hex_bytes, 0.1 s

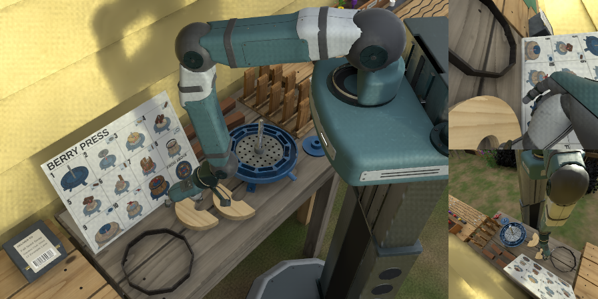R -128 1107 823, -6 95 31, -98 0 -20, 50, tips 16 2 124, 15 91 125, 6 43 75. Base. Camera 1153, 0 73 68, 100 1 0

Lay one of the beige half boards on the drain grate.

81E7FF8658008008008DA80184E8008007A4800800800800800800800
